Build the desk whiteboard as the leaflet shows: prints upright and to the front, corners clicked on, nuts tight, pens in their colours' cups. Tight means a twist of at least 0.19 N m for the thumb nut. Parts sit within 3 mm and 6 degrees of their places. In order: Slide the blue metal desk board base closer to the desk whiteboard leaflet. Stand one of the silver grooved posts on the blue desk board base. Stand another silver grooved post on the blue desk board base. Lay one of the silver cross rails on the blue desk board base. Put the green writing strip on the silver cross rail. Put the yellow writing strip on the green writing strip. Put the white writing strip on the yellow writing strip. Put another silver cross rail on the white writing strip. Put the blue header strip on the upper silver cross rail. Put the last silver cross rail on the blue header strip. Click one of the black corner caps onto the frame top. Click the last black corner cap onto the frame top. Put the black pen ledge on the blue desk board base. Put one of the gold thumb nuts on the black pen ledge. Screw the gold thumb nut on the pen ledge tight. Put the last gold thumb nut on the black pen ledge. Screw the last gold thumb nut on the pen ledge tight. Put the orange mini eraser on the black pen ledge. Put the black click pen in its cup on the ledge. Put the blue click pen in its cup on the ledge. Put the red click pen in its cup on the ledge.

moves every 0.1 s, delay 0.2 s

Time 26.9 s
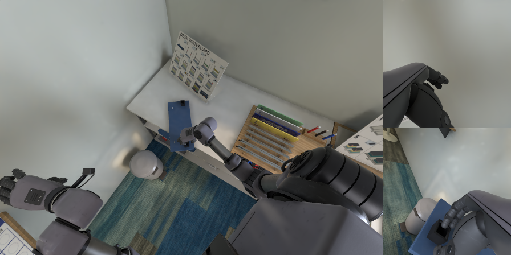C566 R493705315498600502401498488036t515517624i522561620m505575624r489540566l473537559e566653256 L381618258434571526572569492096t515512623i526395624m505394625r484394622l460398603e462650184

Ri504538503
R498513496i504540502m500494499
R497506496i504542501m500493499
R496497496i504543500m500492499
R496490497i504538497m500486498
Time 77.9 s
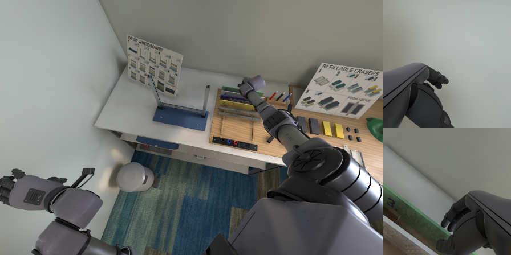C566 R588702412500600503516497599022t515528625i522565625m505565626r489540566l473538559e586627309 L381617257434571526572569492096t515512623i526395624m505394625r484394622l460398603e462650184

Rt500502500m500499500
Rt500505500i500496500m500495500
Rt500506500i500495500m500494500
Rt500506500i500495500m500494500
Rt500506500i500495500m500494500
Rt500506500i500495500m500494500
Rt500506500i500495500m500494500
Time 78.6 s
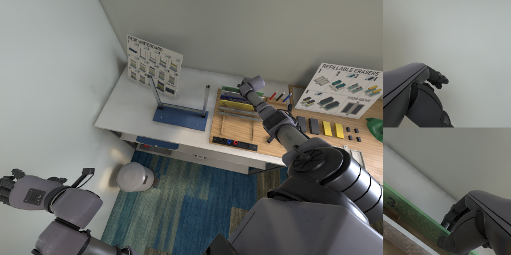C566 R588702412500600503516497599011t515534625i522560625m505559626r489540566l473538559e585627309 L381617257434571526572569492096t515512623i526395624m505394625r484394622l460398603e462650184

Ri499495500m500498500
Rt500505499i500499500m500497499
Rt502520492i499492496m500490494r500500498l500500499
Rt505534483i499485492m500484490r500500497l500500497
Rt506541476i498479490m500479487
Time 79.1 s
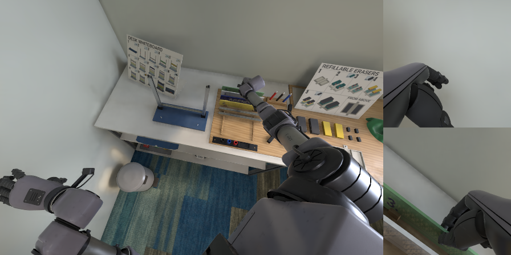C566 R588702412500600503516497599002t515538626i521556626m505555627r489540566l473538559e585627309 L381617257434571526572569492096t515512623i526395624m505394625r484394622l460398603e462650184

Rt506539477r500500497
R500492500r500500497l500500498
R500481500t507538478l500500498
R501472501r500500497l500500498
R500468500l500501498
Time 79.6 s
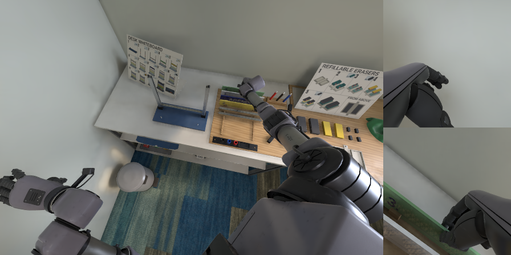C566 R588700412500600503516497599000t514541624i521555625m505555626r489540561l473538556e589626308 L381617257434571526572569492096t515512623i526395624m505394625r484394622l460398603e462650184

R492468500498501502500r500501497l500501498
R483469501495503504500
R469470502492504505500r500501498l500501498
R457469501489504506500
R449468498488503506500
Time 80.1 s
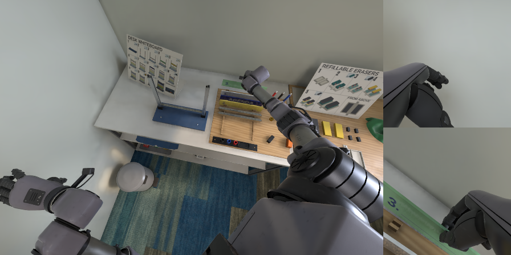C566 R585685412498600501519500598000t514541624i521555625m505554626r488541558l473539553e597622308 L381618257434571526572569492096t515512623i526395624m505394625r484394622l460398603e462650184

R448468494489500505500i498479490r500502499l500501499
R448469490491498503500
R448470488494497501500
R447471486496495500500
R446472484498494499500
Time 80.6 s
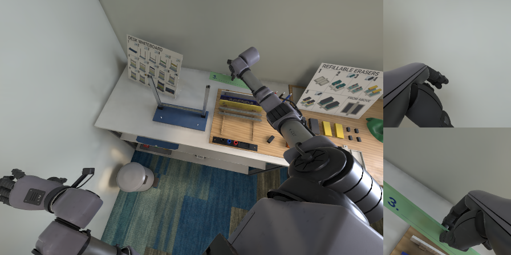C566 R557667408490598482520520596000t514541624i521555625m505554626r488543556l472540551e583622315 L381617257434571526572569492096t515512623i526395624m505394625r484394622l460398603e462650184

R446472483501494498500
R445472483504494498500
R447472483507495499500
R449471482508496499500
R450468482510497499500
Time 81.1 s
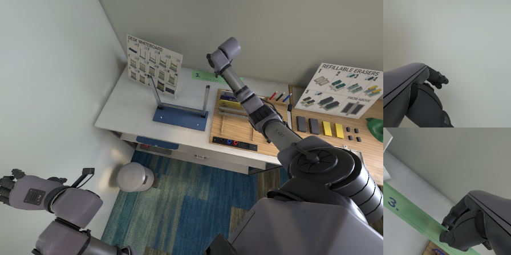C566 R529652399494599484511517598000t514541624i521555625m505554626r488543556l472540551e564628313 L381617257434571526571569492096t515512623i526395624m505394625r484394622l460398603e462650184

R450464482512498499500
R454464482512500499500
R458464482510502499500
R462468483508502499500
R468474484505503499500
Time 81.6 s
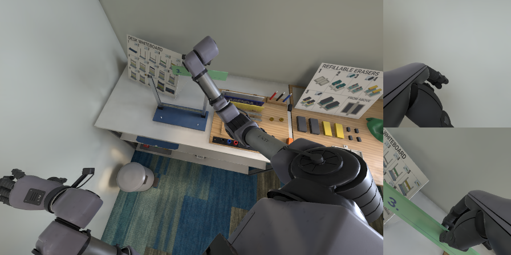C566 R504634390496600504509496600000t514541624i521555625m505554626r488543556l472540551e538631305 L381617257434571526571569492096t515512623i526395624m505394625r484394622l460398603e462650184

R472482480501504499500
R468485474498504498500
R468488472495504498500
R474493475494503498500
R485497484496502499500
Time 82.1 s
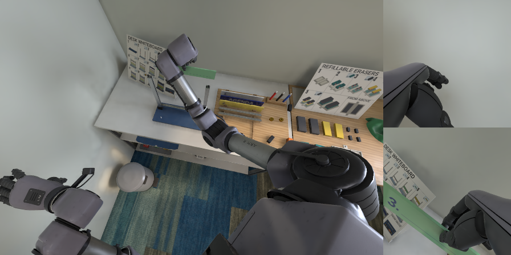C566 R489623381498600509514491599000t514541624i521555625m505554626r488543556l472540551e521628299 L381618257434571526572569492096t515512623i526395624m505394625r484394622l460398603e462650184

R494500492498501499500
hold
R500499501499500500500
hold
R500500500
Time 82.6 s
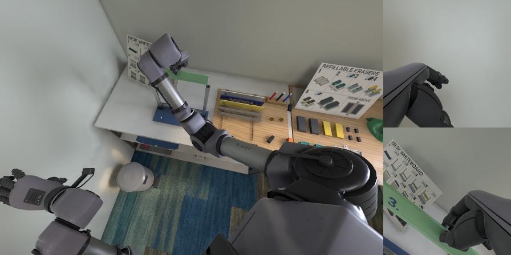C566 R481621373501600503518496598000t514541624i521555625m505554626r488543556l472540551e512624295 L381617257434571526572569492096t515512623i526395624m505394625r484394622l460398603e462650184

R501502499t508538478i498479489
R501503499501499499500
R500504499502499498500
R500504499503499498500
R500505499502499499500
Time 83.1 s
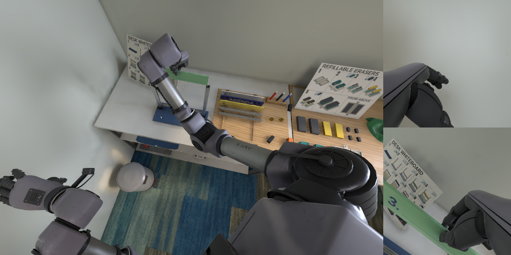C566 R481622373501600503517497598000t515541624i521555625m505554626r488543556l472540551e512625294 L381617257434571526572569492096t515512623i526395624m505394625r484394622l460398603e462650184

R500505500
R500505500
R500505500
R499504500
R498502501
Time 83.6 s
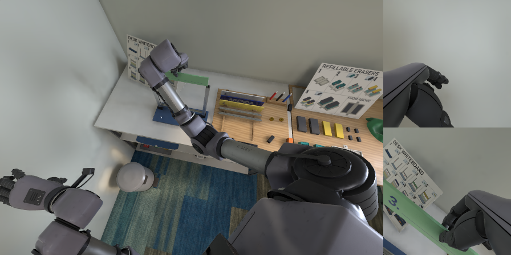C566 R481624372503600506516494599000t515541624i521555625m505554626r488543556l472540551e513627292 L381617257434571526572569492096t515512623i526395624m505394625r484394622l460398603e462650184

R498502501
R499503500500500501500
R500505500500500502500
R501505500501500502500
R501504500501500502500
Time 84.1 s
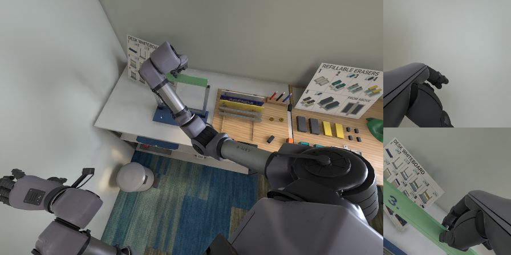C566 R481626373502600506516494599000t515541624i521555625m505554626r488543556l472540551e513627292 L381617257434571526572569492096t515512623i526395624m505394625r484394622l460398603e462650184

R501504500
R501504500500500501500
hold
hold
hold
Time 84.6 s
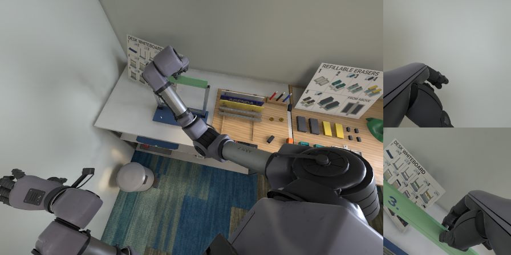C566 R481629373499600507516493599000t515541624i521555625m505554626r488543556l472540551e515630291 L381617257434571526572569492096t515512623i526395624m505394625r484394622l460398603e462650184

R500513500
R500526500
R500535499
R500536500500500499500
R500538500
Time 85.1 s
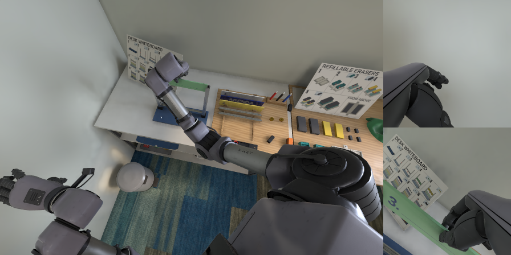C566 R481638373499600507516493599000t515541624i521555625m505554626r488543556l472540551e518633288 L381617257434571526572569492096t515512623i526395624m505394625r484394622l460398603e462650184

R500538500
R500539500
R500537500500500500500
R500537500
R500537500
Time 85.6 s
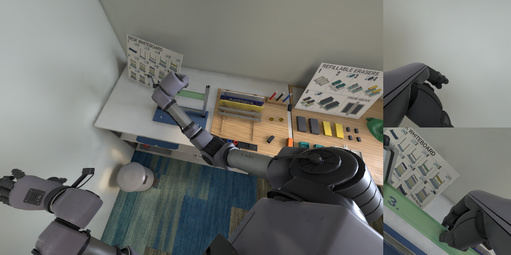C566 R481658373500600506516494599000t515541624i521555625m505554626r488543556l472540551e523638283 L381617257434571526572569492096t515512623i526395624m505394625r484394622l460398603e462650184

R500537500500500500500
R500538500
R500537500
R500533500500500500500
R501525500
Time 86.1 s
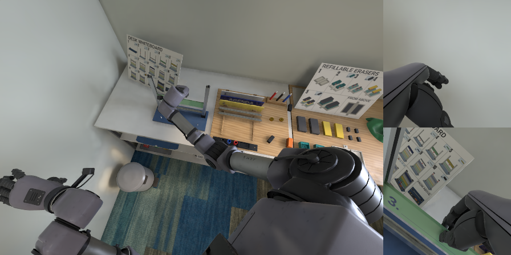C566 R481679373501600506516494599000t515541624i521555625m505554626r488543556l472540551e526641281 L381617257434571526572569492096t515512623i526395624m505394625r484394622l460398603e462650184

R501516500
R500510500
R500507500
R500506500
R500506500
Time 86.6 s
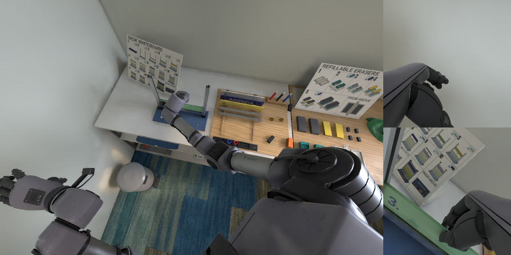C566 R481688373501600506516494599000t515541624i521555625m505554626r488543556l472540551e527641281 L381617257434571526572569492096t515512623i526395624m505394625r484394622l460398603e462650184

hold
R500503500
hold
hold
R500500500
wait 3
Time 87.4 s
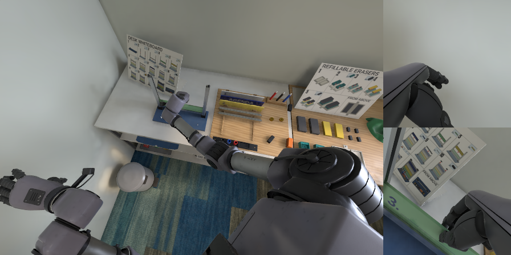C566 R481688373501600506516494599000t515541624i521555625m505554626r488543556l472540551e527641281 L381618257434571526572569492096t515512623i526395624m505394625r484394622l460398603e462650184

R500500500
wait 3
Rt507536480i498480490m500481488
Rt503519492i499490496m500490495
Rt500499500i500501500m500499500
Rm500501500
Ri500501500
Rt500501500i500501500m500501500
Rt500500499i500501500m500501500
Rt500496499i500504499m500505499
Ri500504500
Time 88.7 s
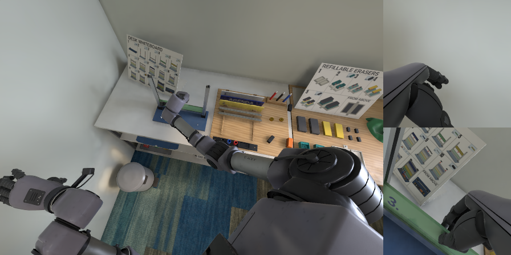C566 R481688373501600506516494599004t515538625i521557625m505556626r488543556l472540551e527641281 L381617257434571526572569492096t515512623i526395624m505394625r484394622l460398603e462650184

Ri500502500m500503500
Rt500497500i500501500r500498504l500498503
R500495500t500497500i500502500m500501500r500497506l501498505
R500487500t500499500i500501500r500497507l501498506
R502480504t500498500i500502500m500502499r500499506l500499505
